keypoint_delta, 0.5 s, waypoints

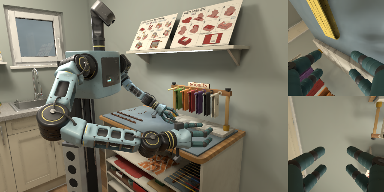R 214 275 660, 92 0 40, -40 0 92, 36, tips 18 -26 131, 19 26 131, -19 26 131, -19 -26 131. L 190 407 1221, 79 53 -31, -17 68 71, 49, tips 19 32 131, 19 -32 131, -19 -32 131, -19 32 131. Base. Camera 1368, 0 20 98, 100 2 0

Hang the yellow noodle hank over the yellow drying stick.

R500500499500501501500500501t501500501i500500500m500501500r500499500 L546470401370571553424618536t500500500i500500500m500500500r500500500 B500500500
